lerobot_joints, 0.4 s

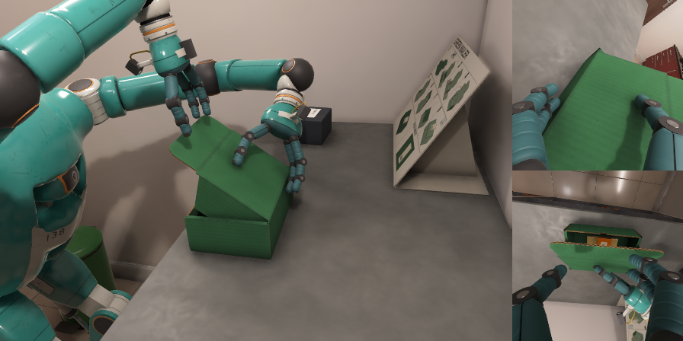R joints 149 47 -72 89 107 -103 -19, 493 -10 1079, 24 0 -97, -11 99 -3, 89, tips 0 -54 145, 12 53 147, -12 52 147. L joints 119 52 -70 61 139 -77 69, 619 17 958, -16 -77 -62, -75 -31 58, 112, tips 0 65 146, 12 -64 147, -12 -64 147. Torso joints 329. Base. Camera 784 -684 1321, -23 87 -44, 97 22 -7
{"right_j1.pos": 149.0, "right_j2.pos": 46.7, "right_j3.pos": -72.3, "right_j4.pos": 88.5, "right_j5.pos": 106.9, "right_j6.pos": -103.0, "right_j7.pos": -19.3, "right_grip.pos": 71, "right_thumb_x.pos": 0.0, "right_thumb_y.pos": -53.9, "right_thumb_z.pos": 145.5, "right_index_x.pos": 11.5, "right_index_y.pos": 52.7, "right_index_z.pos": 146.9, "right_middle_x.pos": -11.5, "right_middle_y.pos": 52.4, "right_middle_z.pos": 146.7, "left_j1.pos": 118.6, "left_j2.pos": 52.0, "left_j3.pos": -70.1, "left_j4.pos": 61.0, "left_j5.pos": 139.2, "left_j6.pos": -76.6, "left_j7.pos": 69.4, "left_grip.pos": 88, "left_thumb_x.pos": 0.0, "left_thumb_y.pos": 64.6, "left_thumb_z.pos": 145.6, "left_index_x.pos": 11.5, "left_index_y.pos": -64.3, "left_index_z.pos": 146.8, "left_middle_x.pos": -11.5, "left_middle_y.pos": -63.8, "left_middle_z.pos": 146.7, "t1.pos": 329.3, "forward.pos": 0.0, "left.pos": 0.0, "turn_left.pos": 0.0}

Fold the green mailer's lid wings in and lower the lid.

{"right_j1.pos": 147.7, "right_j2.pos": 48.0, "right_j3.pos": -73.1, "right_j4.pos": 94.3, "right_j5.pos": 108.6, "right_j6.pos": -100.7, "right_j7.pos": -15.4, "right_grip.pos": 71, "right_thumb_x.pos": 0.0, "right_thumb_y.pos": -54.7, "right_thumb_z.pos": 145.1, "right_index_x.pos": 11.5, "right_index_y.pos": 52.5, "right_index_z.pos": 146.7, "right_middle_x.pos": -11.5, "right_middle_y.pos": 52.8, "right_middle_z.pos": 146.7, "left_j1.pos": 118.6, "left_j2.pos": 52.0, "left_j3.pos": -70.1, "left_j4.pos": 61.3, "left_j5.pos": 139.1, "left_j6.pos": -76.4, "left_j7.pos": 69.3, "left_grip.pos": 89, "left_thumb_x.pos": 0.0, "left_thumb_y.pos": 64.9, "left_thumb_z.pos": 144.9, "left_index_x.pos": 11.5, "left_index_y.pos": -64.5, "left_index_z.pos": 146.6, "left_middle_x.pos": -11.5, "left_middle_y.pos": -64.0, "left_middle_z.pos": 146.6, "t1.pos": 329.2, "forward.pos": -0.1, "left.pos": 0.0, "turn_left.pos": 0.0}
